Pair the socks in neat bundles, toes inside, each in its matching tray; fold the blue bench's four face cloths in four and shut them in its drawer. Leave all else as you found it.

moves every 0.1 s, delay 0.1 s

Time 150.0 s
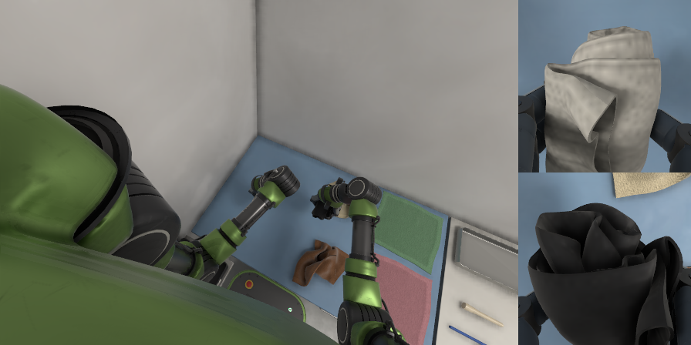C560 R560703331500600500588500452023t500480645i512520647m488519646e556649238 L502703340500600500413500549022t500520645i512481647m488480647e455651271 E529560

B495495514
B494494515
B494493516
B493493516
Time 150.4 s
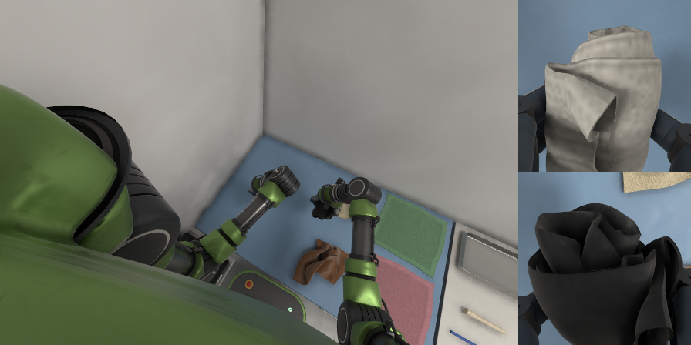C560 R560703331500600500588500452023t500480645i512520647m488519646e556649238 L502703340500600500413500549022t500520645i512481647m488480647e455651271 E529560

B493493517
B494493517
B494493517
R500500499 B494494516
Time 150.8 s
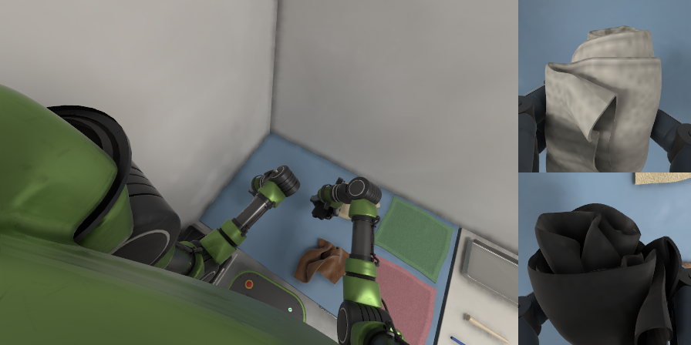C560 R560703331500600500588500452023t500480645i512520647m488519646e556649238 L502703340500600500413500549022t500520645i512481647m488480647e455652272 E529560

B494494514
B495494513
B496495511
B497497509
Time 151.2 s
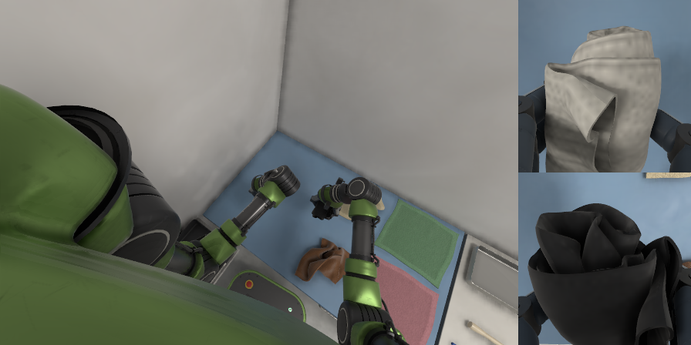C560 R560703331500600500588500452023t500480645i512520647m488519646e556649238 L502703340500600500413500549022t500520645i512481647m488480647e455652271 E529560

B498498506
B498498504
hold
B499499502
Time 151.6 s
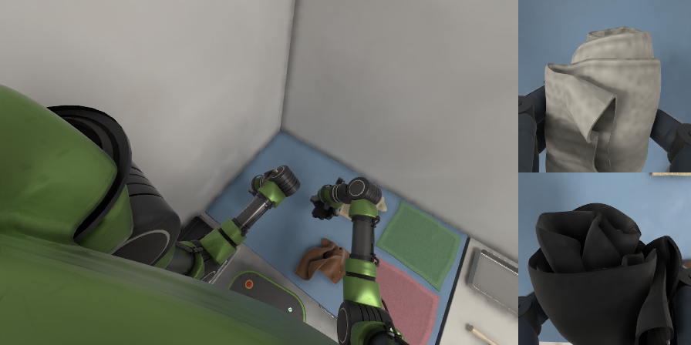C560 R560703331500600500588500452023t500480645i512520647m488519646e556649238 L502703340500600500413500549022t500520645i512481647m488480647e455651272 E529560

B499499504
B498498507
B497496509
B495495511
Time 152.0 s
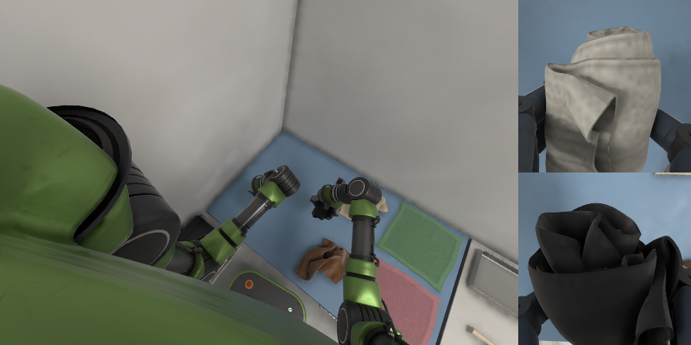C560 R560703331500600500588500452023t500480645i512520647m488519646e556649238 L502703340500600500413500549022t500520645i512481647m488480647e455651271 E529560

B494494513
B494494515
B494493516
B494493517
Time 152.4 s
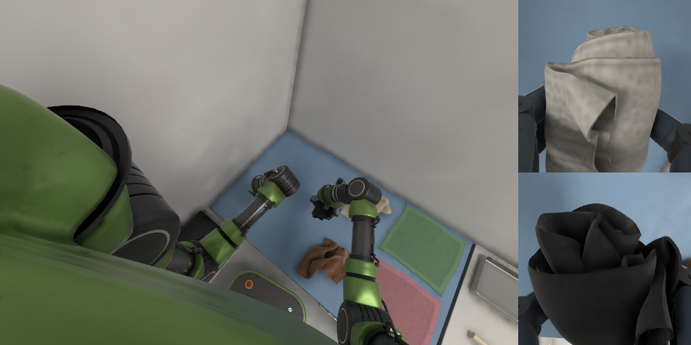C560 R560703331500600500588500452023t500480645i512520647m488519646e556649238 L502703340500600500413500549022t500520645i512481647m488480647e455652271 E529560

B494493517
B494493517
B494493516
B494494516
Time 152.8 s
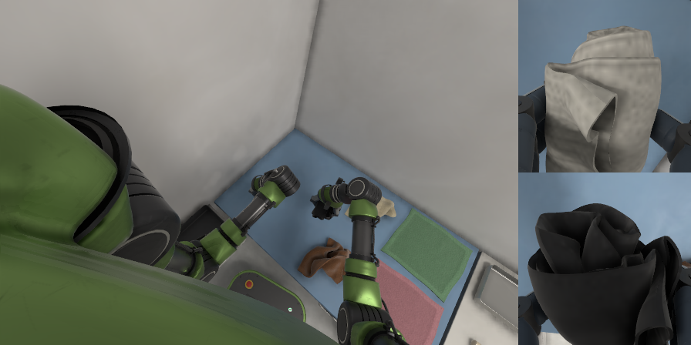C560 R560703331500600500588500452023t500480645i512520647m488519646e556649238 L502703340500600500413500549022t500520645i512481647m488480647e455651271 E529560

B494494515
B495495513
B496495511
B497496508
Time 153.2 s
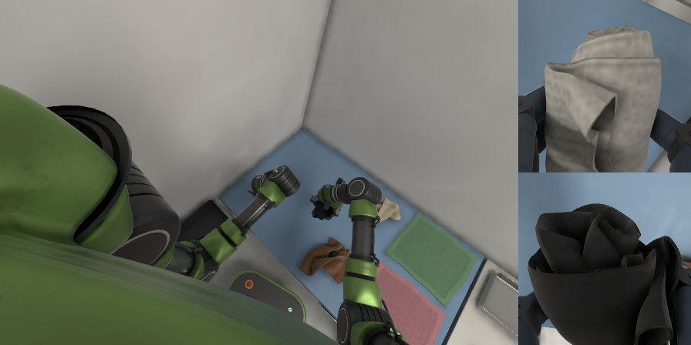C560 R560703331500600500588500452023t500480645i512520647m488519646e556649238 L502703340500600500413500549022t500520645i512481647m488480647e455652272 E529560

B497497506
B498499503
B499500502
B500499502
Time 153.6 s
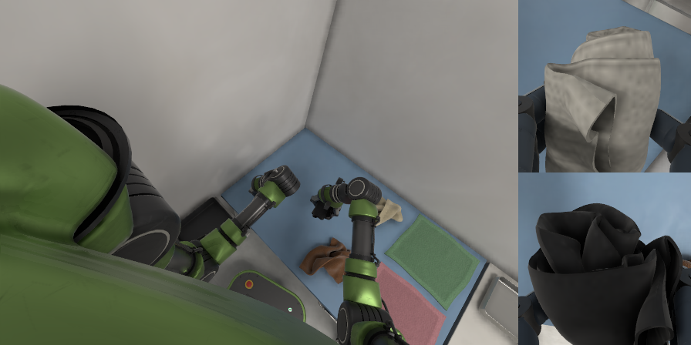C560 R560703331500600500588500452023t500480645i512520647m488519646e556649238 L502703340500600500413500549022t500520645i512481647m488480647e455652272 E529560

B499498504
B497497507
B496496510
B495495512
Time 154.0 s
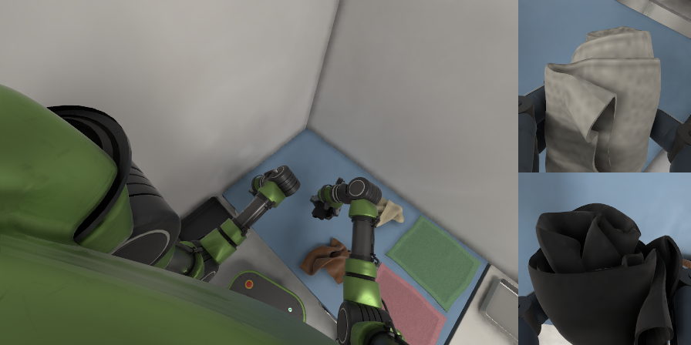C560 R560703330500600500588500452023t500480645i512520647m488519646e556649237 L502703340500600500413500549022t500520645i512481647m488480647e455651271 E529560

B495494513
B494494515
B494494516
B494493517
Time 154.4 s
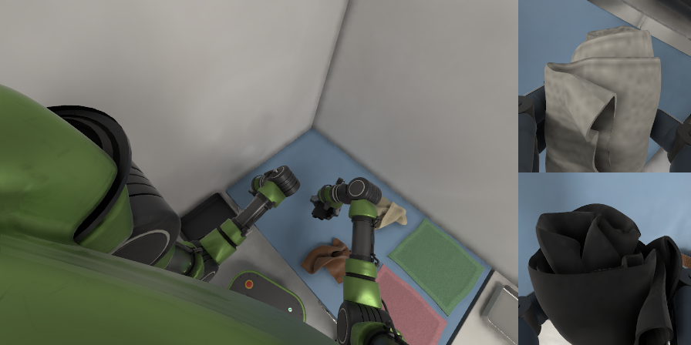C560 R560703331500600500588500452023t500480645i512520647m488519646e556649238 L502703340500600500413500549022t500520645i512481647m488480647e455652272 E529560

B494493517
B493493517
B493493516
B494493516
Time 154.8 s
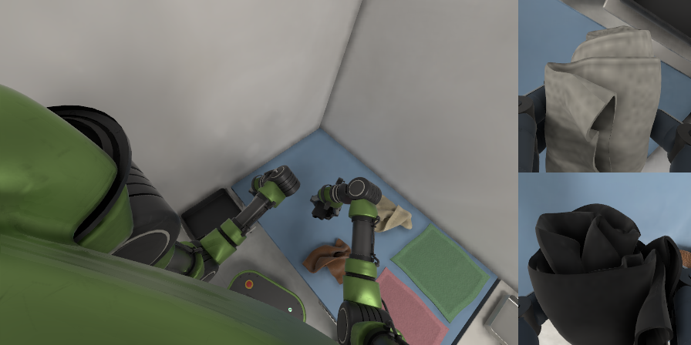C560 R560703331500600500588500452023t500480645i512520647m488519646e556649238 L502703340500600500413500549022t500520645i512481647m488480647e455651271 E529560

B495494514
B496495512
B496496510
B497497508
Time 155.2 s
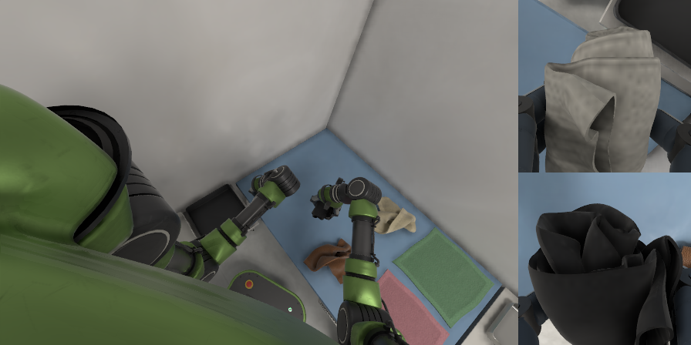C560 R560703331500600500588500452023t500480645i512520647m488519646e556649238 L502703340500600500413500549022t500520645i512481647m488480647e455652272 E529560

B498498505
B499499503
hold
B500500503
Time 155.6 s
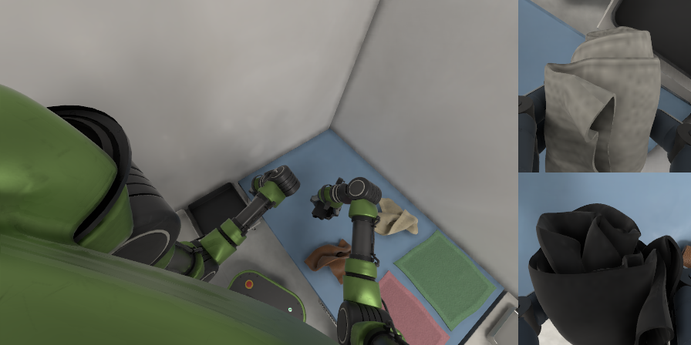C560 R560703331500600500588500452023t500480645i512520647m488519646e556649238 L502703340500600500413500549022t500520645i512481647m488480647e455651272 E529560

B499501505
B498501508
B498501510
B498500513
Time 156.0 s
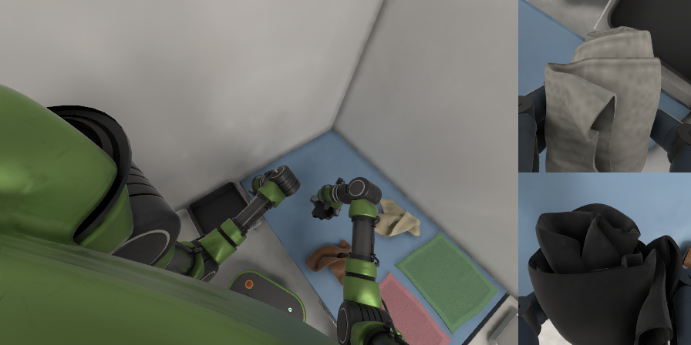C560 R560703331500600500588500452023t500480645i512520647m488519646e556649238 L502703340500600500413500549022t500520645i512481647m488480647e455651271 E529560

B497500515
B497501516
B497501516
B497501517
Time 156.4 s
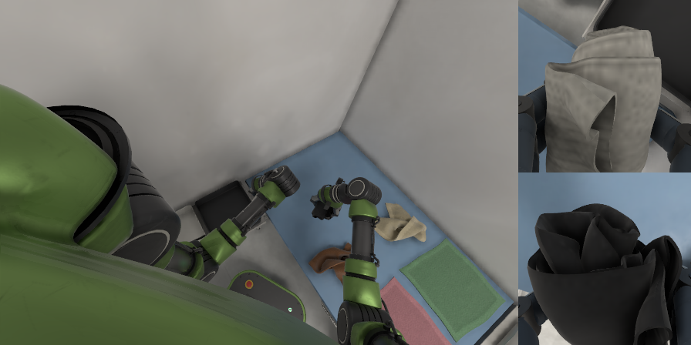C560 R560703331500600500588500452023t500480645i512520647m488519646e556649238 L502703340500600500413500549022t500520645i512481647m488480647e455652271 E529560

B497501517
B497501517
B497501516
B498501515
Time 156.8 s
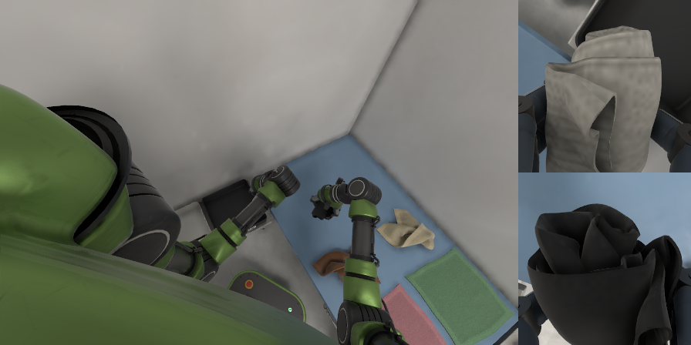C560 R560703331500600500588500452023t500480645i512520647m488519646e556649238 L502703340500600500413500549022t500520645i512481647m488480647e455651271 E529560

B498501513
B498500511
B498500509
B499500506
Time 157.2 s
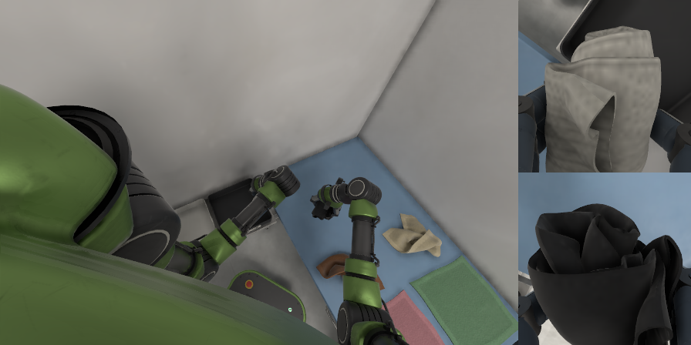C560 R560703331500600500588500452023t500480645i512520647m488519646e556649238 L502703340500600500413500549022t500520645i512481647m488480647e455652271 E529560

B499501503
hold
B500500502
B500500505
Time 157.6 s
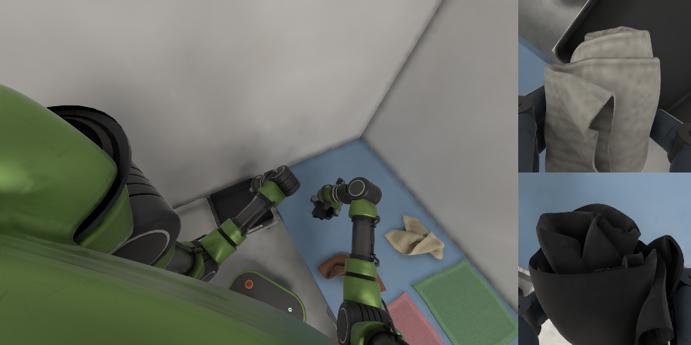C560 R560703331500600500588500452023t500480645i512520647m488519646e556649238 L502703340500600500413500549022t500520645i512481647m488480646e455651272 E529560

B499500508
B498501510
B497501512
B497501514
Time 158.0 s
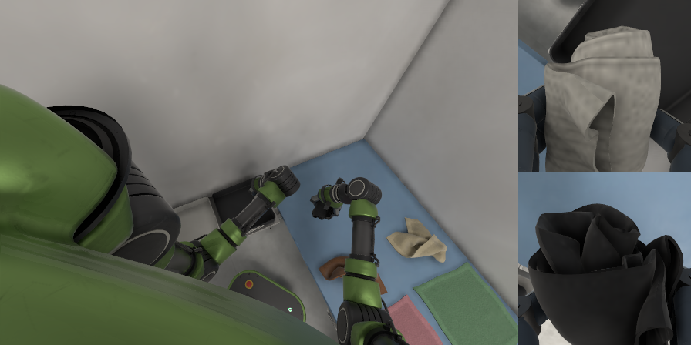C560 R560703331500600500588500452023t500480645i512520647m488519646e556649238 L502703340500600500413500549022t500520645i512481647m488480646e455651271 E529560

B497500515
B497501516
B497501517
B497501517
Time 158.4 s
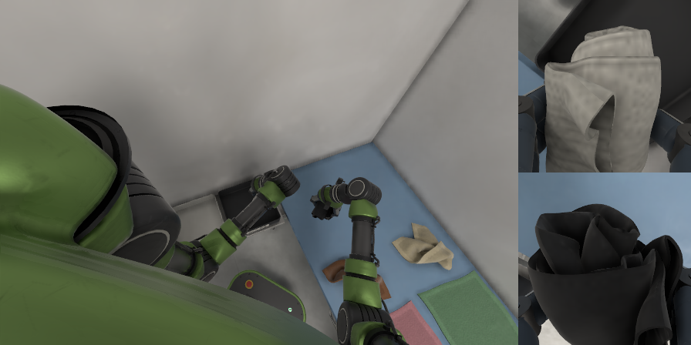C560 R560703331500600500588500452023t500480645i512520647m488519646e556649238 L502703340500600500413500549022t500520645i512481647m488480646e455651271 E529560

B497501517
B497501516
B498501515
B498500513
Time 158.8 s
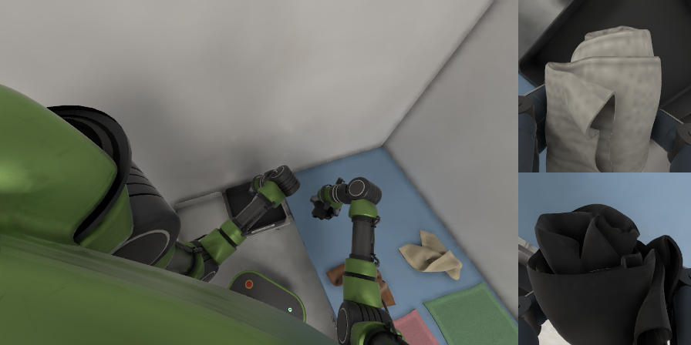C560 R560703331500600500588500452023t500480645i512520647m488519646e556649238 L502703340500600500413500549022t500520645i512481647m488480646e455651271 E529560

B498500511
B498500508
B499501506
B500501504
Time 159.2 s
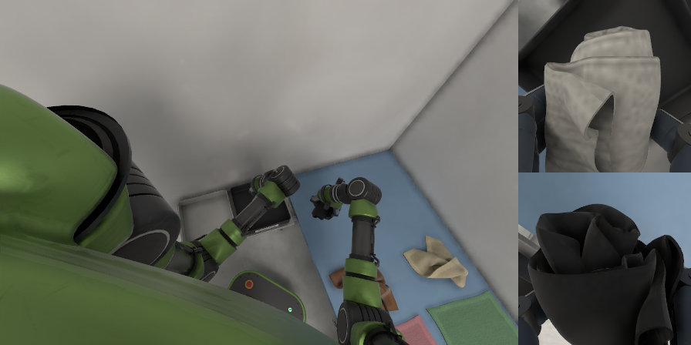C560 R560703331500600500588500452023t500480645i512520647m488519646e556649238 L502703340500600500413500549022t500520645i512481647m488480646e455652271 E529560

hold
B499500502
B499500504
B499500507
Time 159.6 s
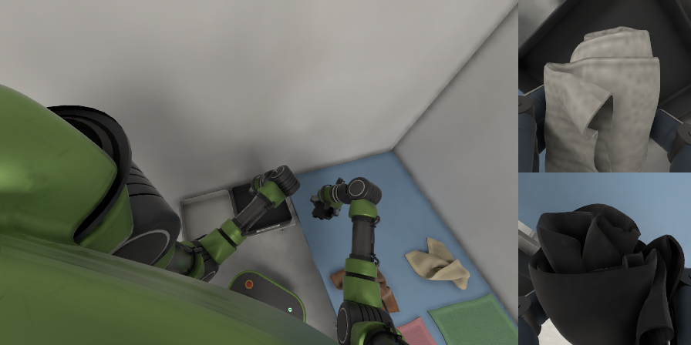C560 R560703331500600500588500452023t500480645i512520647m488519646e556649238 L502703340500600500413500549022t500520645i512481647m488480646e455651271 E529560

B498500510
B497501512
B497501514
B498501515
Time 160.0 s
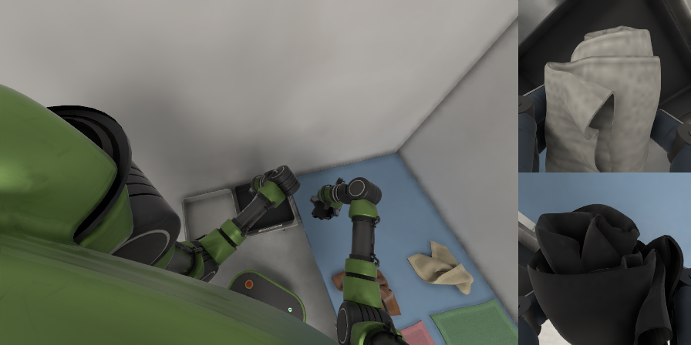C560 R560703331500600500588500452023t500480645i512520647m488519646e556649238 L502703340500600500413500549022t500520645i512481647m488480646e455652271 E529560

B497501516
B497501517
B497501517
B497501517
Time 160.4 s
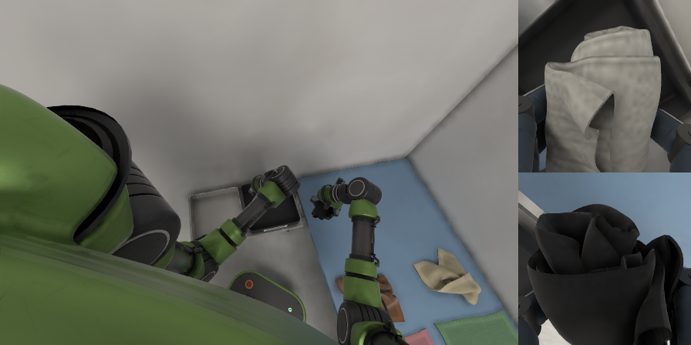C560 R560703331500600500588500452023t500480645i512520647m488519646e556649238 L502703340500600500413500549022t500520645i512481647m488480646e455652271 E529560

B497501516
B497501515
B498501514
B498500512
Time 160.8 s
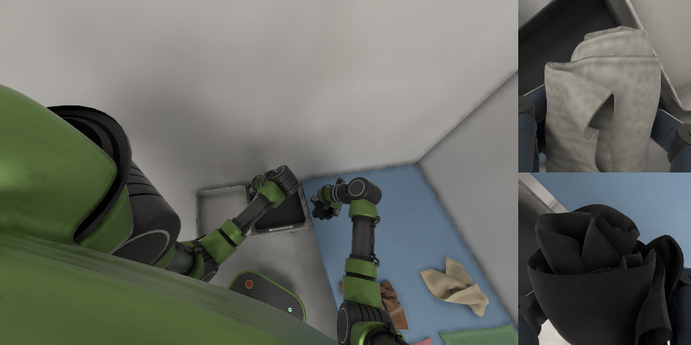C560 R560703331500600500588500452023t500480645i512520647m488519646e556649238 L502703340500600500413500549022t500520645i512481647m488480646e455651271 E529560

B498500510
B499500507
B499501505
hold
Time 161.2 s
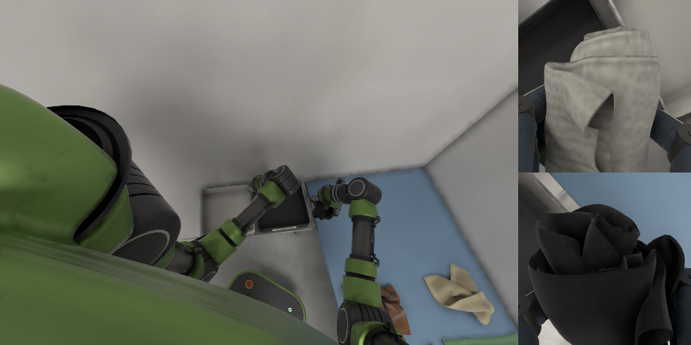C560 R560703331500600500588500452023t500480645i512520647m488519646e556649238 L502703340500600500413500549022t500520645i512481647m488480646e455652271 E529560

B500500502
B500500503
B499500506
B498500508
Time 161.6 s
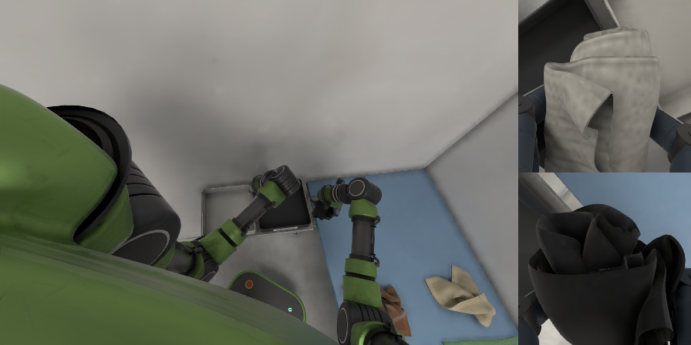C560 R560703331500600500588500452023t500480645i512520647m488519646e556649238 L502703340500600500413500549022t500520645i512481647m488480646e455651271 E529560

B498500511
B498501513
B497501515
B497501516
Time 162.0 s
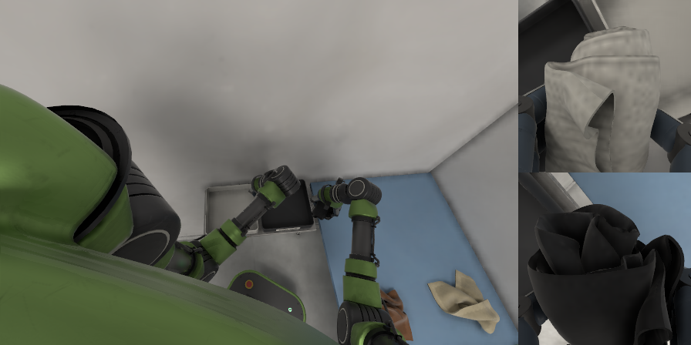C560 R560703331500600500588500452023t500480645i512520647m488519646e556649238 L502703340500600500413500549022t500520645i512481647m488480646e455651272 E529560

B497501517
B497501517
B497501517
B497501516
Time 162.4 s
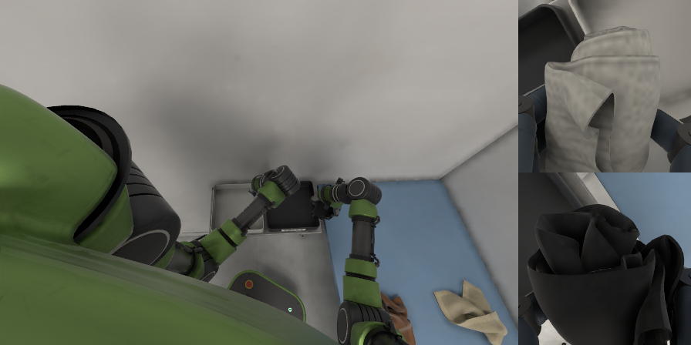C560 R560703331500600500588500452023t500480645i512520647m488519646e556649238 L502703340500600500413500549022t500520645i512481647m488480646e455651271 E529560

B497501516
B497501514
B498501513
B498501510
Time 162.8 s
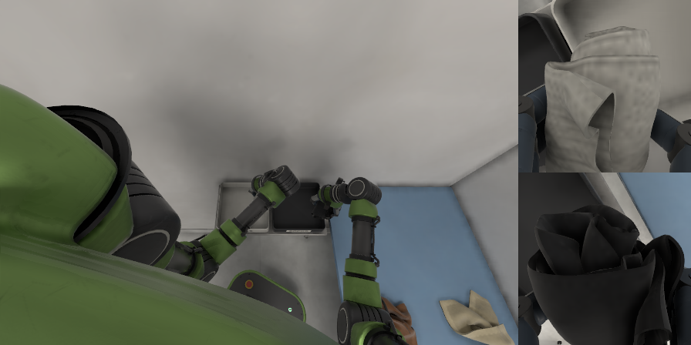C560 R560703331500600500588500452023t500480645i512520647m488519646e556649238 L502703340500600500413500549022t500520645i512481647m488480646e455651271 E529560

B499500508
B499500506
hold
B499500502
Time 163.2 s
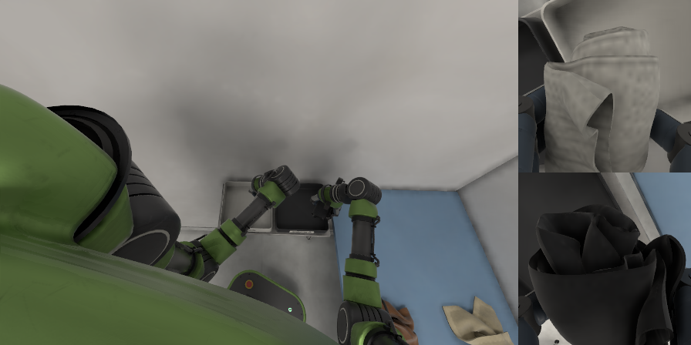C560 R560703331500600500588500452023t500480645i512520647m488519646e557649238 L502703340500600500413500549022t500520645i512481647m488480646e456651271 E529560

B499500503
B499500507
B499501510
B498501513
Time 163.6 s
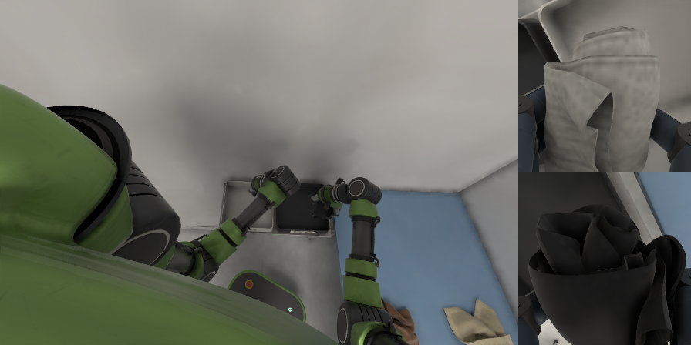C560 R560703331500600500588500452023t500480645i512520647m488519646e556649238 L502703340500600500413500549022t500520645i512481647m488480646e455651271 E529560

B497501515
B497501516
B497501516
B497501515
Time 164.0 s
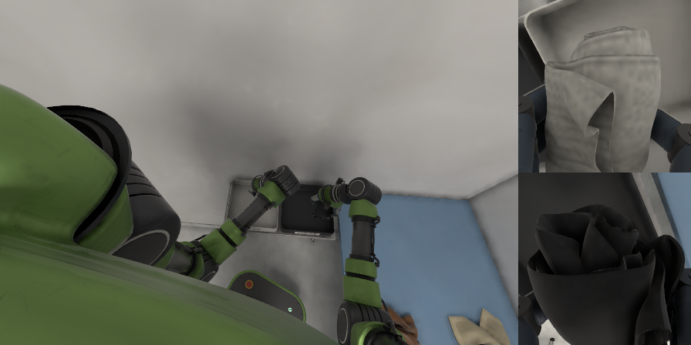C560 R560703331500600500588500452023t500480645i512520647m488519646e556649238 L502703340500600500413500549022t500520645i512481647m488480646e455652271 E529560

B497501514
B498500511
B499500508
B500500504
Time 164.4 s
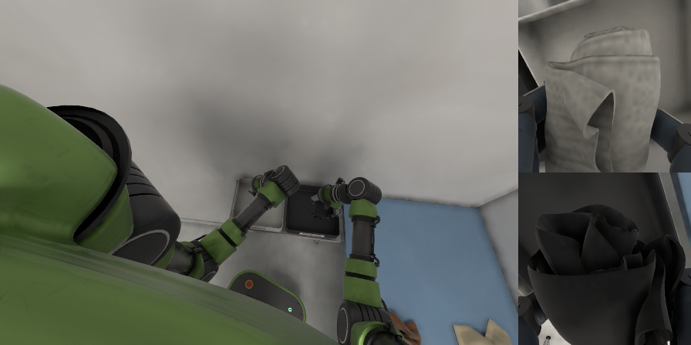C560 R560703331500600500588500452023t500480645i512520647m488519646e557649238 L502703340500600500413500549022t500520645i512481647m488480646e456651271 E529560

hold
hold
hold
hold
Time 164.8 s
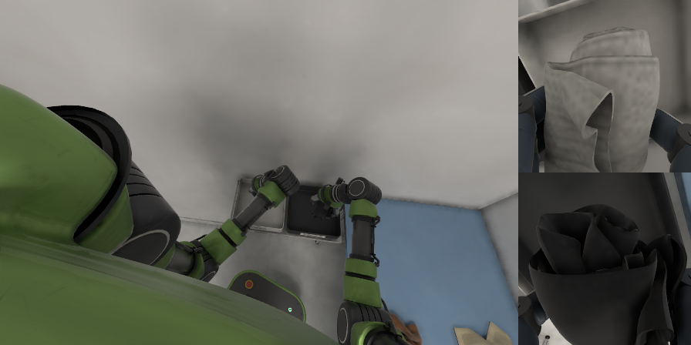C560 R560703331500600500588500452023t500480645i512520647m488519646e556649238 L502703340500600500413500549022t500520645i512481647m488480646e455651271 E529560

hold
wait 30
R495502505 L497502504
R491506511 L495506509
R488511515 L494511512
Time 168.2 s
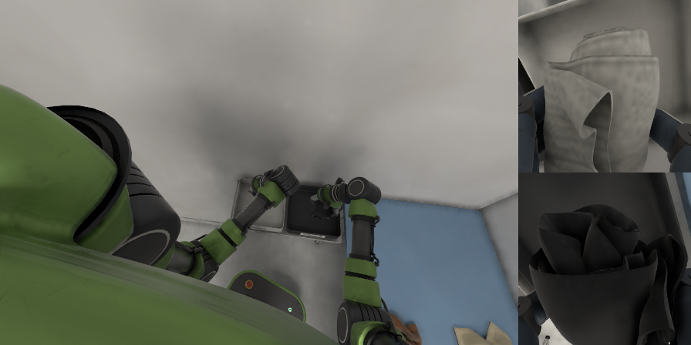C560 R559703332500600500588500452023t500480645i512520647m488519646e556649238 L501703341500600500413500549022t500520645i512481647m488480646e455651272 E529560

R489515514 L494515512500499500500
R491518511 L495519509
R493522507 L496522506
R496528503 L498529503
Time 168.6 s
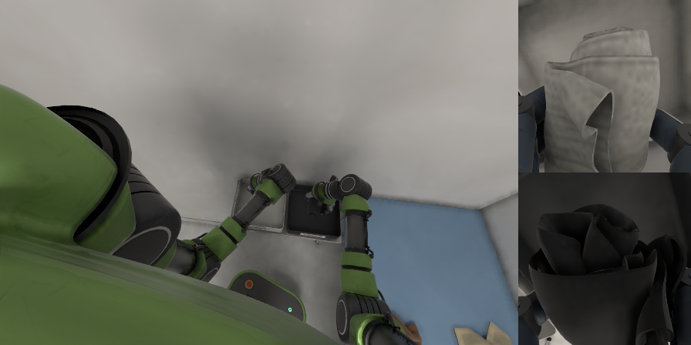C560 R556709336500600499588499452023t500480645i512520647m488519646e556648242 L500709345500600499412500548022t500520645i512481647m488480646e457651272 E529560

R498535501 L499535500
R499539500 L500539499
R500539500 L500539499
R500532499 L500532499
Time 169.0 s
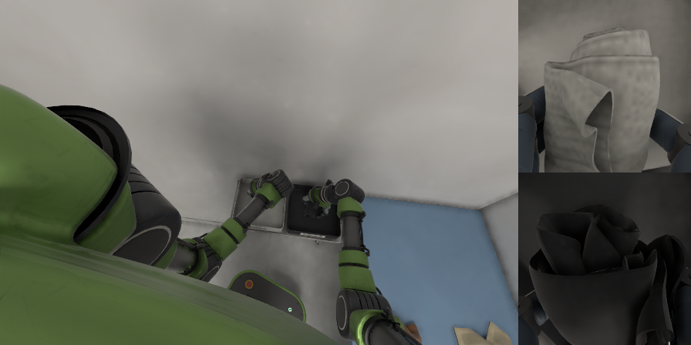C560 R555720337500600500588500452023t500480645i512520647m488519646e556648245 L499720345500600499412500548022t500520645i512481647m488480646e457651274 E529560

R500524499 L499525499
R500516499 L499516499
R500510499 L499510499
R500506498 L500505499
